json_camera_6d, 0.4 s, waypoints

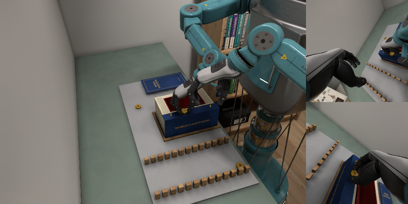R 121 30 928, 6 77 63, -100 7 1, 18, tips 14 29 124, 23 61 125, 6 63 125. L 157 -4 679, 5 77 64, 99 6 -16, 46, tips 15 -16 124, 24 -77 125, 7 -77 125. Base. Camera 748, -5 -77 -64
{"right": {"position": [0.121, 0.030, 0.928], "rotation": [0.035, 0.630, -0.776, -0.998, 0.068, 0.010], "gripper": 0.018, "thumb": [0.014, 0.029, 0.124], "index": [0.023, 0.061, 0.125], "middle": [0.006, 0.063, 0.125]}, "left": {"position": [0.157, -0.004, 0.679], "rotation": [0.162, -0.638, 0.753, 0.985, 0.062, -0.159], "gripper": 0.046, "thumb": [0.015, -0.016, 0.124], "index": [0.024, -0.077, 0.125], "middle": [0.007, -0.077, 0.125]}, "base": [0.000, 0.000, 0.000]}

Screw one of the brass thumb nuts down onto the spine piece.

{"right": {"position": [0.121, 0.029, 0.929], "rotation": [-0.259, 0.628, -0.734, -0.964, -0.126, 0.233], "gripper": 0.003, "thumb": [0.017, 0.043, 0.121], "index": [0.022, 0.057, 0.124], "middle": [0.006, 0.055, 0.122]}, "left": {"position": [0.157, -0.004, 0.679], "rotation": [0.162, -0.639, 0.752, 0.985, 0.063, -0.159], "gripper": 0.046, "thumb": [0.015, -0.017, 0.124], "index": [0.024, -0.077, 0.125], "middle": [0.007, -0.077, 0.125]}, "base": [0.000, 0.000, 0.000]}
